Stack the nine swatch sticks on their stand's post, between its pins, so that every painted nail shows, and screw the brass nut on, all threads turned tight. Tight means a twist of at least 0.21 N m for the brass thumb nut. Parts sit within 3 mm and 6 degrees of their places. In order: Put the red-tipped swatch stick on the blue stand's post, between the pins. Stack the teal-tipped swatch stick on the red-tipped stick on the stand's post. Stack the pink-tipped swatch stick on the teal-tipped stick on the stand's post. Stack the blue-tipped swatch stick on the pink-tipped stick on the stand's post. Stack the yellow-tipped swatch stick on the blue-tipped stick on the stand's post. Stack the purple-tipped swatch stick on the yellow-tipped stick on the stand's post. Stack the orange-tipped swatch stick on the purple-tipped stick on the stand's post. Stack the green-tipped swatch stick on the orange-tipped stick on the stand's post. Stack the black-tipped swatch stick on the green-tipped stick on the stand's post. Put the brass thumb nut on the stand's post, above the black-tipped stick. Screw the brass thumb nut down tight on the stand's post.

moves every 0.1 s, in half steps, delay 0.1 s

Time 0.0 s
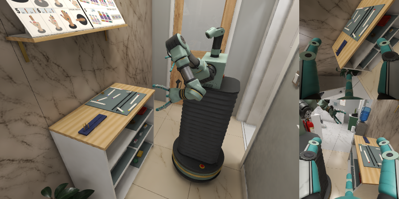C530 R555612604458519411417531546142t500418647i571541647m429541647e619658661 L516619455426541552565530570142t500582647i571459647m429459647e537542464

R503498501 L503496501
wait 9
R504494499 L504494501
R504482499e500486500 L504484501e496488501
R504466501e500470500 L504468499e496470501
R503450501e500452500 L502450499e497454503
R503438501e494442502 L502436499e499442509
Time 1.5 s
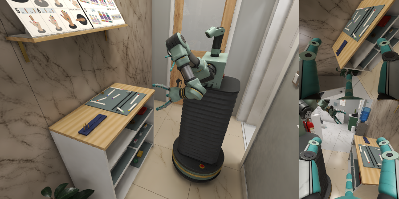C530 R555609603458519411417532546142t500418647i571541647m429541647e619654661 L516615454426541552565530570142t500582647i571459647m429459647e537538464

R503436501e494440502 L503434501e499442509
R504436501e494440502 L504434501e499442509
R504442501e498446501 L504442501e498446505
R504446499e500448500 L504444501e497448503
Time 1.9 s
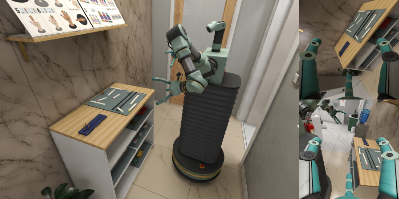C530 R555597604458519411417531546142t500418647i571541647m429541647e618643661 L516603454425541552565530570142t500582647i571459647m429459647e537528465

R502448499e502450499 L503448501e494450502
R503448501e502448499 L503446501e494450502
R503446501e500446500 L503444501e495448504
R503446501e500448500 L504446501e497450503
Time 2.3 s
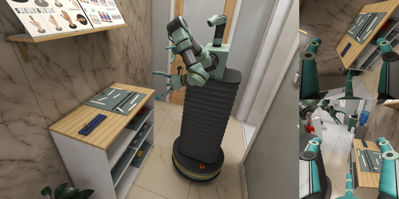C530 R555589603458519411417531546142t500418647i571541647m429541647e618634661 L516596454426541552565530570142t500582647i571459647m429459647e537519465

R504448501e500450500 L504448501e496452501
R504456501e505456496 L504456501e493458498
R504470501e509468495 L503470501e492468495
Le492484496
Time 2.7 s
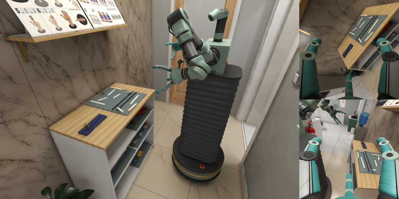C530 R555580604458519411417532546142t500418647i571541647m429541647e619626661 L516587455426541552565530570142t500582647i571459647m429459647e537511464

hold
hold
hold
hold
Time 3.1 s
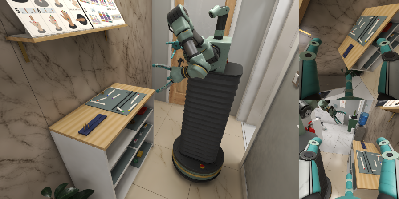C530 R555580603458519411417531546142t500418647i571541647m429541647e619626661 L516587454426541553565530570142t500582647i571459647m429459647e537510463

L504494501
B501501502
B504502507
L502496499 B508505515
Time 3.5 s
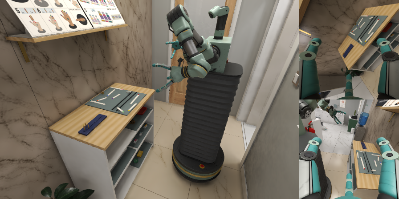C530 R554580603459519411417531546142t500418647i571541647m429541647e618626661 L517586454425541552565530570142t500582647i571459647m429459647e537510463

B513508525
B517512534
B522515543
B526518550
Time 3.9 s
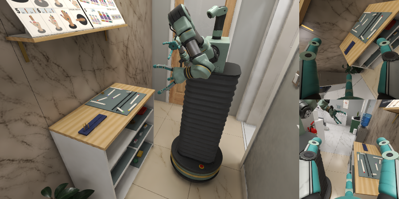C530 R543580597465519408414531539142t500418647i571541647m429541647e599626658 L517586445421541546559530575142t500582647i571459647m429459647e536510454

B529520558
B532522564
B535525570
B538527575
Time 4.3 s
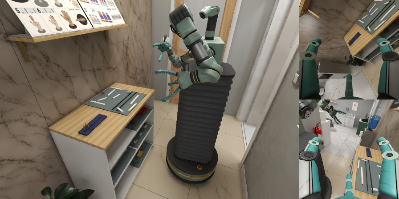C530 R520580578482519404408531524142t500418647i571541647m429541647e562626647 L520586424415541532546530584142t500582647i571459647m429459647e538510435

B539528580
B541529583
B542531584
B542531585
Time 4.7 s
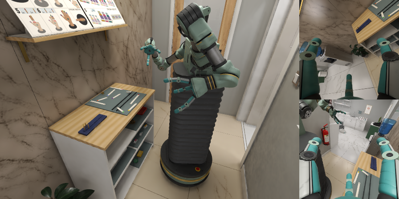C530 R491580543507519402405532499142t500418647i571541647m429541647e519626624 L532586395409541509522530593142t500582647i571459647m429459647e546510412

B542531586
B542531585
B541530583
B540529580
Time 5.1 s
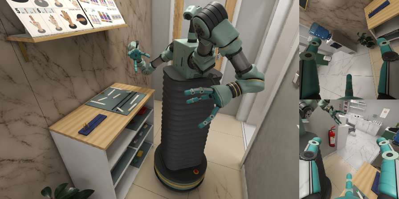C530 R476580509528519406408532479142t500418647i571541647m429541647e482626590 L548587373410541489502530595142t500582647i571459647m429459647e559510391

B538527576
B536525571
B533523566
B530521559
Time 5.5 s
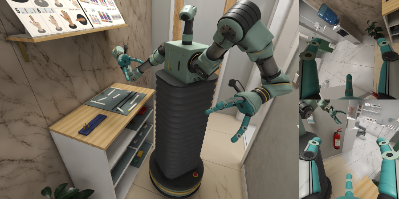C530 R468580469550520416415532457142t500418647i571541647m429541647e457626555 L570587353415541468479530593142t500582647i571459647m429459647e575510376

B526518552
B522515544
B518513536
B514510527
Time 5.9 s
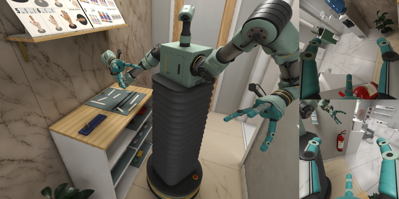C530 R468580448560520422421532447142t500418647i571541647m429541647e445626530 L583587345419541458468529590142t500582647i571459647m429459647e586510368

B509506519
B505502509
hold
hold
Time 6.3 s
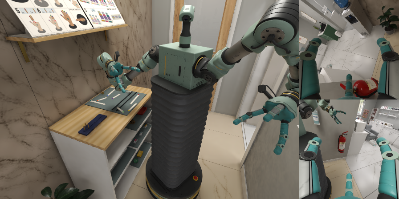C530 R468580440563520425424532444142t500418647i571541647m429541647e443626523 L588587343421541454464529588142t500582647i571459647m429459647e589510366

hold
hold
hold
R496500499501500502500t500506500i495497500m505497500
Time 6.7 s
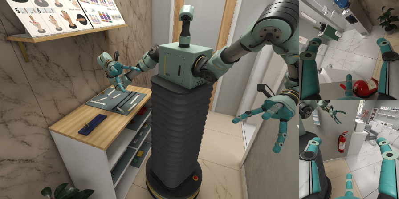C530 R468580441563519425424532444142t500418647i571541647m429541647e443626523 L588587344421541454464530588142t500582647i571459647m429459647e588510366

R492504503504500505500t500512500i490494500m510494500
R488514508510500511500t500511500i490494500m510494500
R486526515518502521500t500509499i491495499m509495499
R482544528527504533500t500506500i491495500m509495500
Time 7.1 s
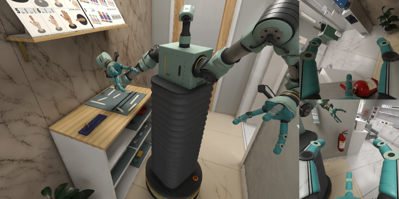C530 R466582441562527426422530445122t500431647i560534647m441534647e440623525 L588587343421541454464530588142t500582647i571459647m429459647e588510366

R478560540536506542500t500505500i490495500m510495500
R468574554543510548500t500506500i490494500m510494500
R460584567549512553500t500507500i490494500m510494500e470422583
R453588581551516552500t500508500i490494500m510494500e481424588
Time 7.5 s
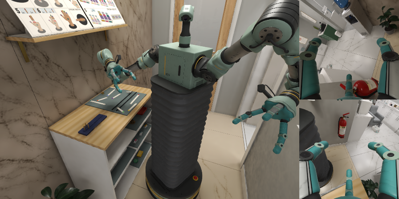C530 R462594447550554432414521454102t500437647i549529647m451529647e434611538 L588587343421541454464530588142t500582647i571459647m429459647e588510366

R446588592550518550500t500508500i490494500m510494500e490426591
R441584602549522546500t500508500i490494496m510494496e500430594
R440582611549524542500t500508500i490494492m510494492e509434595
R440578622547526536500t500509500i489494488m511494488e521438599
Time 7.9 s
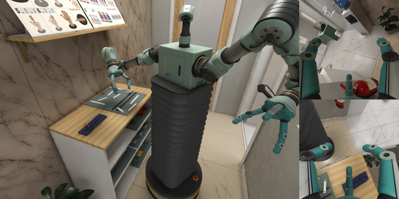C530 R452610463523582448405506468077t500447647i537521645m463521645e434599554 L588587344421541454464530588142t500582647i571459647m429459647e588510366

R441574632544528533500t500511496i490494489m510494489e532440601
R444572641542530527500t500512492i491495493m509495493
R451570647540530524500t500512489i492495497m508495497
R459568653536532519500t500512489i496498499m504498499
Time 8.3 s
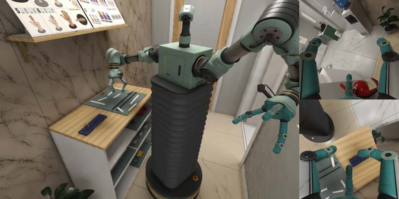C530 R441624486499595470401494484049t500461641i525514633m475514633e441588573 L588587344421541454464530588142t500582647i571459647m429459647e588510366

R467568656533532516500t500510493i496498500m504498500
R481568660529532511500t500508497i498499500m502499500
R495568659527532505500t500506499
R516570656522532501500t500499502
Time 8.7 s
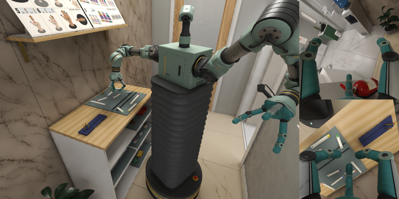C530 R435636513487599490401487501034t500473633i521512633m479512633e453567589 L587586344421541454464530588142t500582647i571459647m429459647e588510366

R534572647516532496500t500498500i493496496m507496496
R551576637510532492500t500502500i500499500m500499500
R565578623506530487500t500504499i501500501m499500501
R572580606502528487500i503502502m497502502
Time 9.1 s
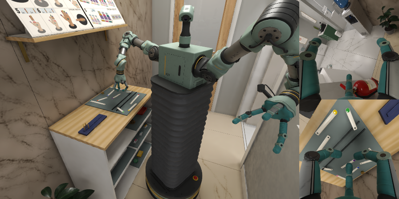C530 R440649538489599502403488519029t500474633i518510631m482510631e461549593 L588586344421541454464530588142t500582647i571459647m429459647e588510366

R573578586497524486500
R568572560495518487500
R560566536493512488500
R546554515495508491500
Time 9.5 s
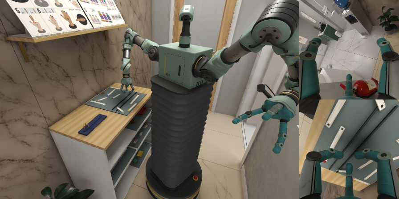C530 R452663552497600502405497532031t500476633i520512633m480512633e462549594 L588586344421541454464530588142t500582647i571459647m429459647e588510366

R535544502
R526532495
R521524493
R520516491
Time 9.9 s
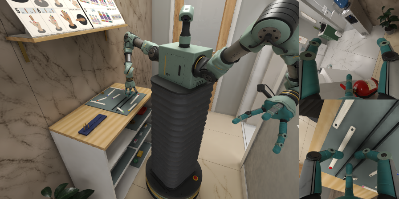C530 R458671553500600500406500535031t500476633i520512633m480512633e460556594 L587586344421541454464530588142t500582647i571459647m429459647e588510366

R518510491
hold
hold
hold
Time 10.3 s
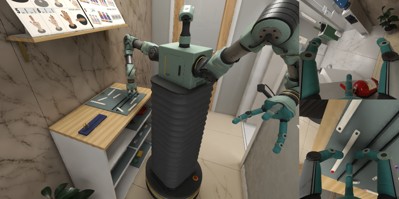C530 R461673551500600500406500535031t500476633i520512633m480512633e460558594 L587586344421541454464530588142t500582647i571459647m429459647e588510366

hold
hold
R503498501
R503496501
R505496502
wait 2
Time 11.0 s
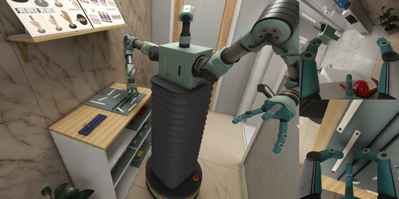C530 R461673551500600500406500535031t500476633i520512633m480512633e460558594 L587586344421541454464530588142t500582647i571459647m429459647e588510366

hold
R504504505
R506510511
R509520518
R512528521
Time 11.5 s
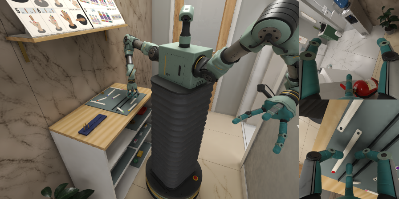C530 R461674553500600500406500535031t500476633i520512633m480512633e460558594 L587586344421541454464530588142t500582647i571459647m429459647e588510366

R511532519
R509532514
R505528507
R503524503
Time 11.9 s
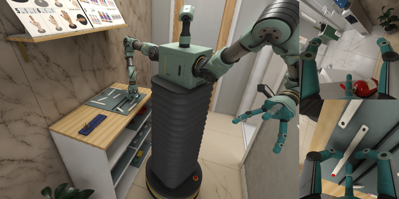C530 R463680555500600500406500535031t500476633i520512633m480512633e459562594 L587586344421541454464530588142t500582647i571459647m429459647e588510366

R503516501
R501510502
R501504502
hold
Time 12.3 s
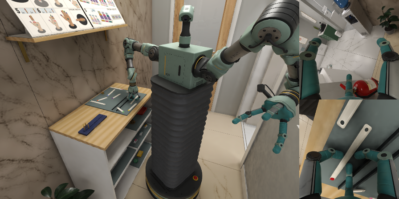C530 R463682555500600500406500535031t500476633i520512633m480512633e458565594 L587586344421541454464530588142t500582647i571459647m429459647e588510366

hold
Rt500506500i496497500m504497500
hold
Ri496497500m504497500
Rt500504500i495498500m504497500
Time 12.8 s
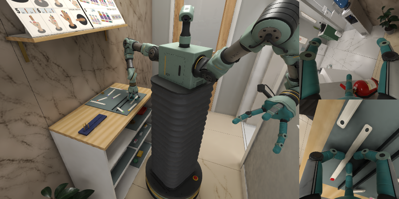C530 R463682555500600500406500535023t500481633i517510633m483510633e458565594 L588586344421541454464530588142t500582647i571459647m429459647e588510366

Rt500498500i495497500m501500500
hold
Ri495496499m500500499
Rt500501499i499499499m501499499
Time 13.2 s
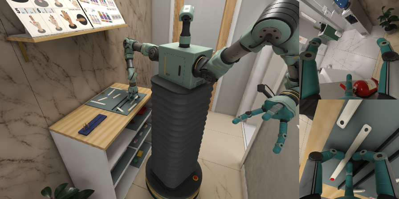C530 R463682555500600500406500535020t500479633i513508633m484510633e458565594 L587586344421541454464530588142t500582647i571459647m429459647e588510366

Rt500504499i497498498m504497498
Rt500505498i497497497m505497497
R503496501
R503492501m502497498
R501484502m501497499
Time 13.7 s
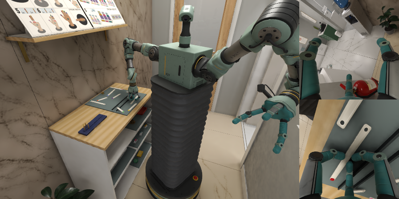C530 R463682555500600500406500535016t500481633i511508632m488509631e458564594 L588586344421541454464530588142t500582647i571459647m429459647e588510366

R501474502
R501466502
R503464501
R502468499
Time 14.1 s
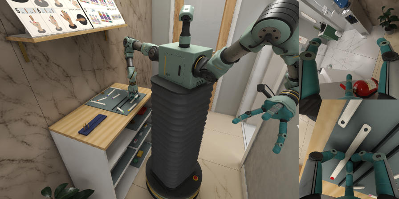C530 R463678556500600500406500535016t500481633i511508632m488508631e459560594 L587586344421541454464530588142t500582647i571459647m429459647e588510366

R502476499
hold
hold
R501496502
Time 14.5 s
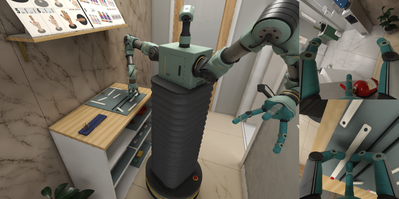C530 R463675555500600500406500535016t500481633i511508632m488508631e460557594 L588586344421541454464530588142t500582647i571459647m429459647e588510366

hold
hold
hold
R499492496
R491486486
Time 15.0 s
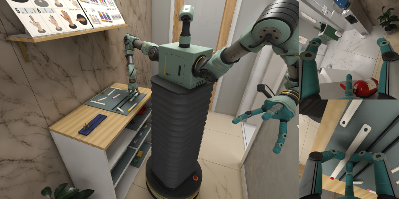C530 R463674555500600500406500535016t500481633i511508632m488508631e460557594 L587586344421541454464530588142t500582647i571459647m429459647e588510366

R473480465501502497500
R453476440
R430474412
R414470391499502498500
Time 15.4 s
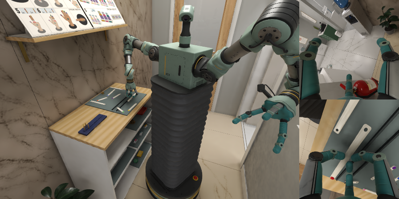C530 R455671547501600501407501536016t500481633i511508631m488508631e458560593 L588586344421541454464530588142t500582647i571459647m429459647e588510366

R405470377499502503500
R402470374498502507500
R401472372497502516500
R402476374495502523500e450608433
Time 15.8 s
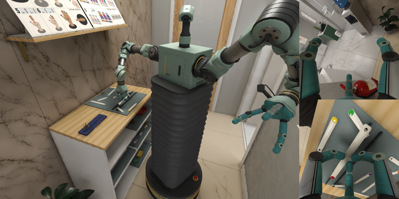C530 R438666525498600500407498537015t500481633i510508631m488508631e451577588 L587586344421541454464530588142t500582647i571459647m429459647e588510366

R403480373494502530500e447592423
R403482373490502531500e451584416
R401484372489502523500e449574406
R400488375490502508500
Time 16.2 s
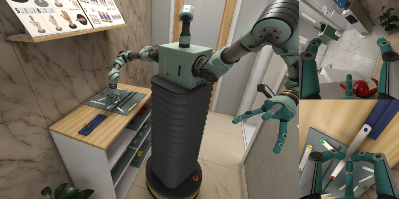C530 R421664503482598495409485538015t500481633i510508631m488508631e443592574 L587586344421541454464530588142t500582647i571459647m429459647e588510366

R397492373495500491500
R398494375500500477500
R404496381504500469500
R412496391507502468500
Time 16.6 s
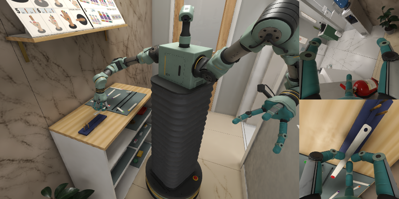C530 R403663481492600494408495539015t500481633i510508631m488508631e433600550 L587586344421541454464530588142t500582647i571459647m429459647e588510366

R431496414508500469500
R449496435508500474500
R470500464507500483500
R486502484
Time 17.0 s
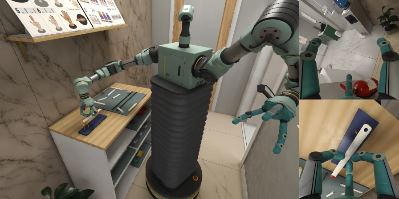C530 R393663468510599499408510539015t500480633i510508631m488508631e427598528 L587587343421541454464530588142t500582647i571459647m429459647e588510366

R497504499501500497500
R499504503
hold
hold
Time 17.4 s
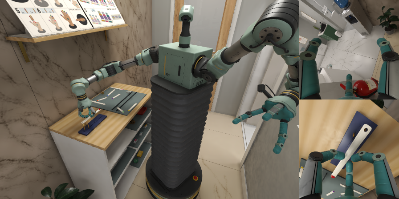C530 R393664468511599500408510539015t500480633i510508631m488508631e427598525 L588586344421541454464530588142t500582647i571459647m429459647e588510366

hold
hold
hold
hold
hold
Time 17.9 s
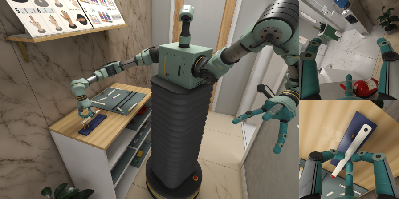C530 R393664467511599500408510539015t500480633i510508631m488508631e427598525 L588587344421541454464530588142t500582647i571459647m429459647e588510366

hold
R501498504
hold
hold
R503496503
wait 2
R501498502504502499500
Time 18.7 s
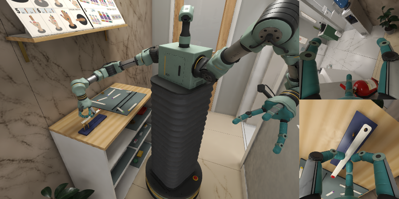C530 R393664468511599500408510539015t500480633i510508631m488508631e427598526 L588587344421541454464530588142t500582647i571459647m429459647e588510366

R499500503507502495500
R501504502
R501510502504500499500
hold
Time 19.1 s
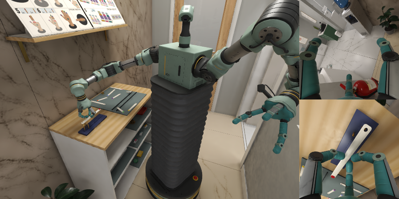C530 R393665468513599503409511540015t500480633i510508631m488508631e427598523 L588587343421541454464530588142t500582647i571459647m429459647e588510366

R501506502
R501504502500500500500
R501506502
R503508501
